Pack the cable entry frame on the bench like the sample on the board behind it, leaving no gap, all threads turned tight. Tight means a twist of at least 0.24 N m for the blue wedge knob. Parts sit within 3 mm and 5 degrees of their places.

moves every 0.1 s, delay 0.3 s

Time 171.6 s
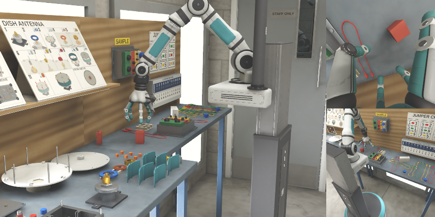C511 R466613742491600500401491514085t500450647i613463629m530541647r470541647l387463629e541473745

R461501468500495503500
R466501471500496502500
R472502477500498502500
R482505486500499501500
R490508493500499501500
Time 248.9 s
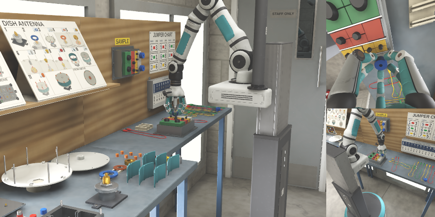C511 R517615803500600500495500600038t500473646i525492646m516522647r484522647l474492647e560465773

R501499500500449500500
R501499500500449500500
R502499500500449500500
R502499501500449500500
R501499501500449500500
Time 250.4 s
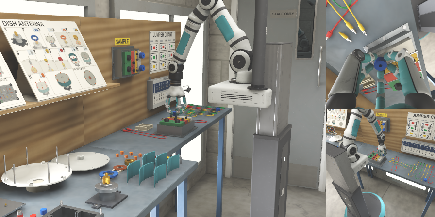C511 R517615803500600500482500402038t500473646i525492646m516522647r484522647l474492647e560465773

R502500500501456500500t500504500r503496500l506502500
R501500500501475500500t500501500i498501499m498497499r502497499l503501499
R501499500500492500500t500504498i494502497m495494496r504494496l507502496
Rt500507497i491503496m494492495r506491495l509503495
Rr506493496
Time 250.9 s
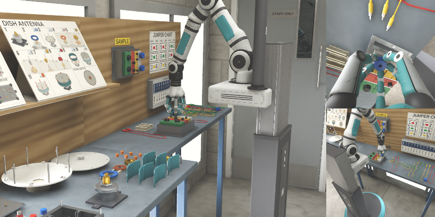C511 R517616803500600501564500423030t500477646i521493647m513518647r487519647l478493647e560465773

R501499500500506500500t500511495i487504493m492488492r509488493l514505493
R501499500500524500500t500520489i475508483m484477482r516478483l526509483
R501499500500541500500t500523485i470510477m481473477r519473477l531510477
R501498500500547501500t500520488i474510481m483477481r516475481l527508481
R501498500500547501500t500522485i471511478m481474477r517472477l531508477
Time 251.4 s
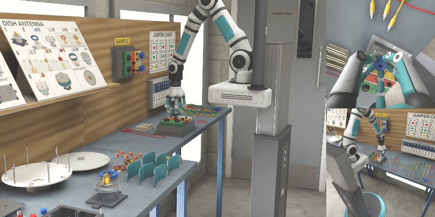C511 R517616803500600500560500420026t500479646i519493646m512516646r488517646l480494646e559465773

R501498500500548500500t500525483i468513474m478472473r518469473l534509474
R501498500500544500500t500527481i466513471m477470470r519468470l536509471
R501498500500532500500t500526482
R501498500500521500500i467514472m478471471r519468471l536509472
R501497501500516500500t500520487i474512481m482476480r514473480l529507480
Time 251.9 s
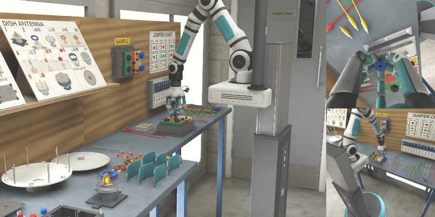C511 R517616803500600500476500403024t500480645i518493645m512515645r490517645l481495645e559465773

R501497501500515500500t500518489i476511484m484478483r512475483l527506483
R501498500500516500500t500519488i475511482m483477481r513474481l528506481
R501498501500516501500t500522485i472513478m481474477r515471477l531507477
R501498501500515501500t500520488i475512482m483477481r513474481l528507481
R501498501500515500500
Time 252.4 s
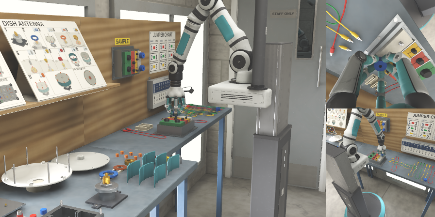C511 R517616803500600500441500419024t500479645i518493645m512516645r489517645l481494645e559465773

R501498501500516500500t500522486i472513478m481474478r515471477l531508478
R501498501500516500500t500525483i468514474m479471473r517468473l534509474
R501498501500516500500t500527482i466514472m478470471r518467471l536509471
R501498501500516500500
R501497501500515500500i467514472
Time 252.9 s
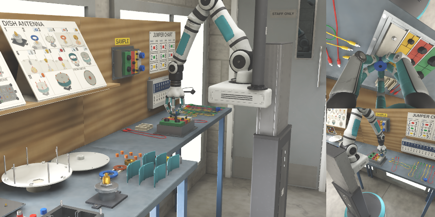C511 R517616803500600500420500441024t500480645i518493645m512516645r489517645l481494645e559465773

R501497501500515500500
R501498501500516500500
R501497501500516500500
R502497501500516500500
R502498501500520501500
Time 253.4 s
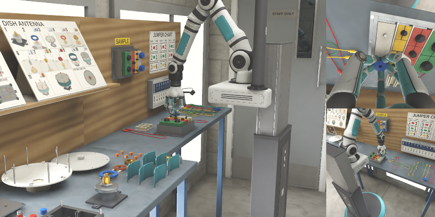C511 R517616803500600500406500467024t500480645i518493645m511516645r489517645l481494645e559465773

R502498501500531501500i467515472r517466470
R502497501500542500500
R502497501500547500500
R502498501500548500500
R502498501500548500500
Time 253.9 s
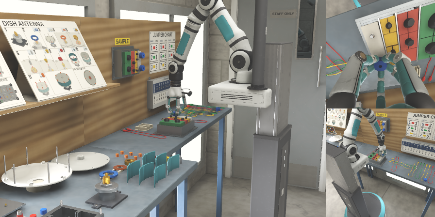C511 R517616803500600500401500512024t500480645i518494645m511516645r489517645l481494645e559465773

R502497501500544500500
R502497501500532500500
R502497500500521500500
R501499500500499500500
hold
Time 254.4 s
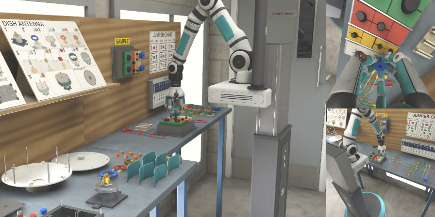C511 R517616803500600500444500583024t500480645i518493645m512515645r489517645l481494645e559465773

hold
R502499501t500527481i468515472m480469471r517466470
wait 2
R502499501500506500500
R502499501500513500500
R502499500500512500500
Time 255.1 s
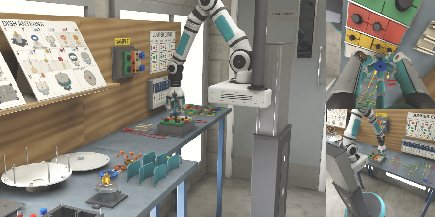C511 R516616803500600500446500584024t500480645i518494645m511516645r488516645l481493645e559466773

hold
hold
Rt500525484i469513476m480473476r517468473l534507475
R502497500t500512494i485508491m490486491r508484491l517503491
R502490501t500499500i499500500m500499500r500499500l501500500
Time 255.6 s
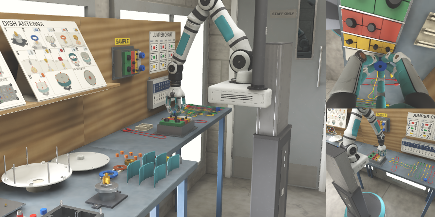C511 R517616803500600501458500591023t500480645i517493645m512515645r489517645l481495645e559466773

R503483502t500500499i500501500m500499500r500499500l501500500
R507481508t500500499i499500499m499500499r499499499l500500499
R512485516t500501499i499501498m499500499r499500499l500500499
R519495528t500496501i504499500m503505500r497504500l495498500
R524502538t500495502i507499501m504506501r496505501l494498501
R528504543500499500500r496504501
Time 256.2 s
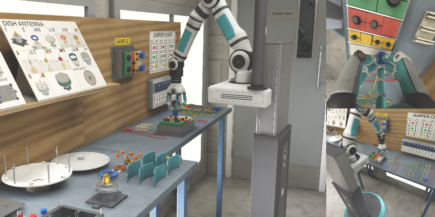C511 R518611805500600501458500591024t500479644i519493645m512515645r489517645l481494645e563463772

R530504544t500497501m502504501l496498501
R531504544i502500501l498499501
R530504544t500498500
R530503544
R530504544i501500500r499501500
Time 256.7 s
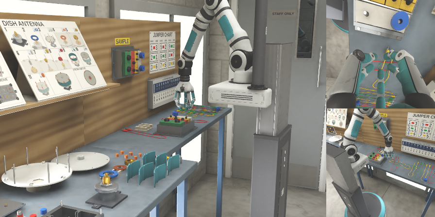C511 R532612827500600500458500591037t500474646i525492646m516521646r485522646l475492646e568465781

R530504544
R530503544
R530503543
R530504543
R529504543
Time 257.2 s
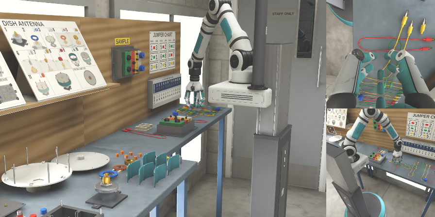C511 R548614852500600500458500591039t500472646i526492647m516522646r484522646l474492647e574470795

R529503543500499500500
R529503543
R530504543501500500500
R530504543
R529503543
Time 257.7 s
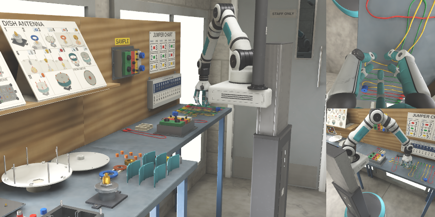C511 R564617876500600499457501590039t500472646i526491646m516522646r484523646l474492647e582479808

R529503543
R529503543
R529503543
R529503541
R525503535
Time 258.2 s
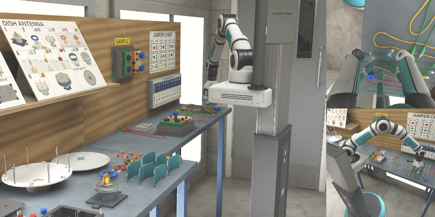C511 R580619901500600499457500590039t500472646i526491646m516522646r484523646l474492647e589493820

R519503528501499500500
R512506517
R506509508
R502509503
R501507500
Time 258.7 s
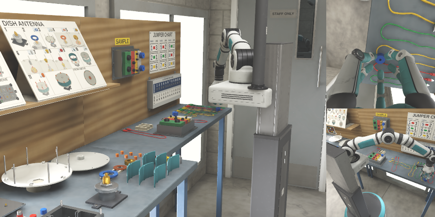C511 R593622921500600499456500590039t500472646i526492646m516522646r484523646l474492647e596512829

hold
hold
hold
hold
hold
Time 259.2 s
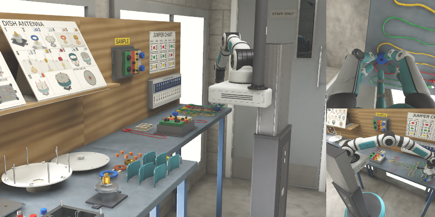C511 R594626922500600500456500590039t500472646i526492646m516522646r484523646l474492647e597517831

R499499497
hold
R500498498
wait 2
R500503499
R500508499
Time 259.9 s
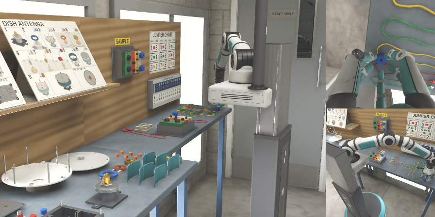C511 R594626922500600500456500590039t500472646i526492646m516522646r484523646l474492647e597517831

R500511499
R500510499
R500507499
R500504498t500501500i499500500m499499500r500499500l502501500
Rt500504500i495501500m497496500r502497500l505502500
hold
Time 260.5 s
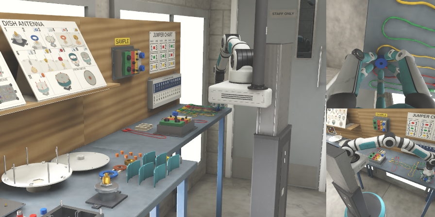C511 R593630922500600500456500590039t500472646i526492646m516522646r484523646l474492647e597520832

Rt500504500i495502500m497496500r503497500l505501500
Rt500504500i495502500m497496500r503497500l505501500
Rt500504500r503497500
Rt500502500i499500499m500500499r502496500l501500499
Rt500502499i496501498m497495497r501497499l506502497
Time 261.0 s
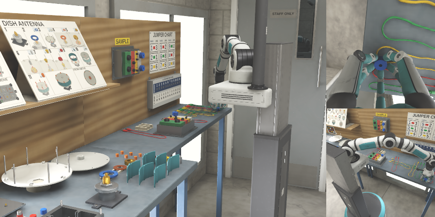C511 R593632922500600500456500590032t500476646i522492647m514519647r485520646l478493647e597521832

Rt500505497i491503495m494491495r504494496l511503494
Rt500506497i490503495m493490495l511504495
R501497499t500506497
R501487499m494492495
R500475499
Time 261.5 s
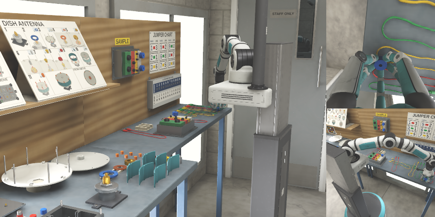C511 R593632922500600500456500590027t500478647i520493647m513518647r488517646l480493647e597521832

R500464499
R500458498
R500459497
R498465494
R494476485499495500500
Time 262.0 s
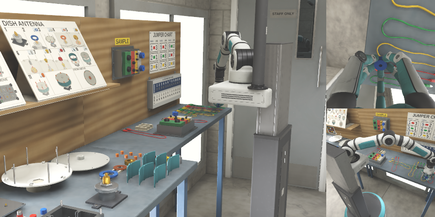C511 R593623922500600500456500590026t500478646i520494646m512517646r488517645l480493647e597514830

R488486474500489500500
R482493462500481500500
R478497454500474500500
R478499452500470500500
R479499454500468500500
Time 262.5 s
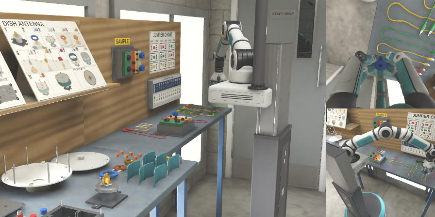C511 R591607916500600500449500586026t500478646i520494646m512517646r488517645l480493647e595499824

R480498456499468500500
R481499458499468500500
R482499461500467500500
R482499462500467500500
R482498463499467500500m495492496r504496498
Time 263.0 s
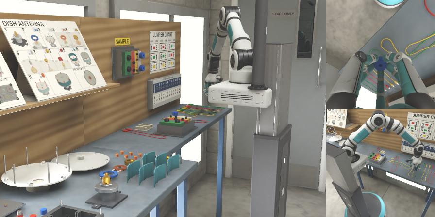C511 R579607891500600500411500546026t500478646i520494646m512517646r488517645l480493647e590481812

R484498464499468500500
R484499465500468500500
R484499465500467501500
R484499465500467501500
R484499466500468500500
